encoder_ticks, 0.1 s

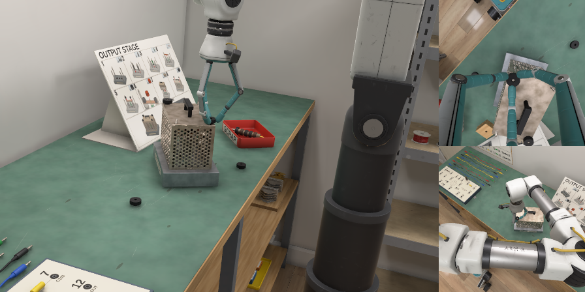R joints 77 63 -98 119 -105 76 -139, 373 -227 174, 0 0 -100, 96 29 0, 19, tips 0 -14 197, 16 8 198, -14 8 197. Torso joints 540. Base. Camera 8 906 560, 27 -89 -36, -94 -32 9
2930,2764,931,3397,855,2916,465,19,0,-14,197,16,8,198,-14,8,197,540,0,0,2048

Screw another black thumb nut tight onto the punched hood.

2906,2766,958,3397,851,2925,860,4,0,-2,193,-8,-4,189,7,-3,189,540,0,0,2048
